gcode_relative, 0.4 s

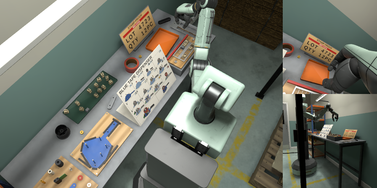R 692 404 1181, 0 4 -100, 20 98 4, 14, tips 19 32 149, 20 80 150, 8 52 89, -13 48 79. Base. Camera -364 -37 2296, 40 29 -87, 55 -83 -2

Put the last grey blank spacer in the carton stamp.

G91 G1 X-82.0 Y42.2 Z19.1 A1.0 B0.4 C-12.2 S14.7
